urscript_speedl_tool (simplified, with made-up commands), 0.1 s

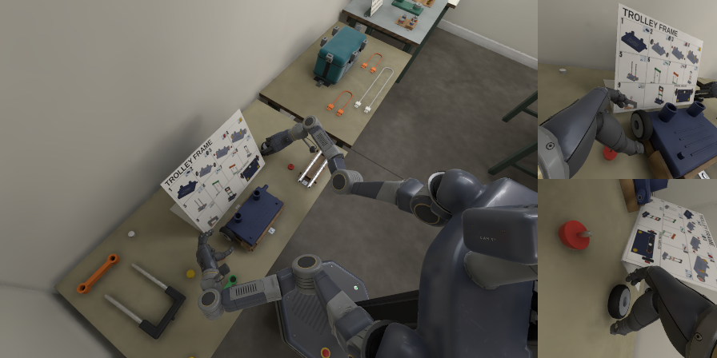R 105 989 739, -45 78 44, -70 0 -71, 88, tips 15 -5 124, 24 98 126, 7 98 125, -10 41 66, -22 39 60. L -82 943 264, 42 59 69, 82 8 -57, 82, tips 15 2 125, 23 -95 126, 6 -95 126, -10 -40 66, -22 -40 59. Base. Camera 1016, 9 87 49, 99 -10 0

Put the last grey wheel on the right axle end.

right: speedl(in_tool([0.004, -0.003, 0.020, 0.00, 0.00, 0.00]), a=5)
right: rq_move(21)
right: set_thumb([0.000, 0.000, 0.000])
right: set_index([0.000, 0.000, 0.000])
right: set_middle([0.000, 0.000, 0.000])
right: set_ring([0.000, 0.000, 0.000])
right: set_little([0.000, 0.000, 0.000])
left: speedl(in_tool([0.000, 0.000, 0.000, 0.00, 0.00, 0.00]), a=5)
left: rq_move(36)
left: set_thumb([0.000, 0.000, 0.000])
left: set_index([0.000, 0.000, 0.000])
left: set_middle([0.000, 0.000, 0.000])
left: set_ring([0.000, 0.000, 0.000])
left: set_little([0.000, 0.000, 0.000])
set_base([0.000, 0.000, 0.00])
